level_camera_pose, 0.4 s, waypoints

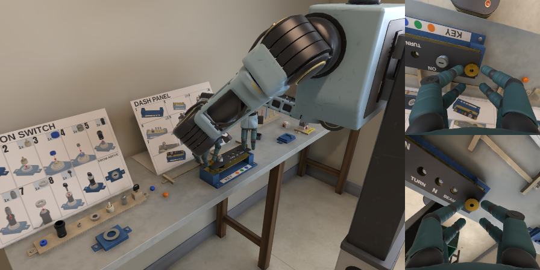R 193 547 1044, 6 100 -1, 21 0 98, 29, tips 19 -23 131, 19 22 131, -19 21 131, -19 -21 131. L 18 546 921, -5 100 3, -56 0 -83, 28, tips 19 22 131, 19 -23 131, -19 -20 131, -19 21 131. Base. Camera 1454, 0 44 90, 100 -1 0
R548637511506600499521500598029t500500500i500500500m500500500r500500500 L505637480495600503444500417028t500500500i500500500m500500500r500500500 B500500500

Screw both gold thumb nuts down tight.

R547637515504600505428500569029m500501500r500499500 L504637476494600497541500409028m500498500r500501500
